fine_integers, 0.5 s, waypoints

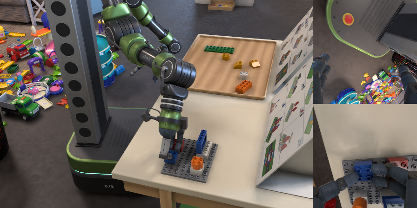R 400 -747 782, -1 -3 -100, 21 98 -3, 21, tips 0 -19 129, 12 19 131, -12 19 131. L 142 211 487, -50 -10 -86, -74 -47 48, 126, tips 0 75 145, 12 -74 147, -12 -74 147. Base. Camera 505 -1519 1478, -14 82 -56, 99 13 -6
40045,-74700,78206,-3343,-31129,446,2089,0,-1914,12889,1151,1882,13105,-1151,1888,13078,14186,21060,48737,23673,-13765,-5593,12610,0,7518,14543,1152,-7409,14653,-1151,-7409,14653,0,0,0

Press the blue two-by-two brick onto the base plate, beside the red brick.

40049,-74739,77793,-3499,-31054,508,637,0,-912,12384,1151,987,12707,-1151,1098,12746,14212,21057,48741,23663,-13765,-5585,12610,0,7519,14542,1151,-7410,14652,-1151,-7410,14652,6,-6,2
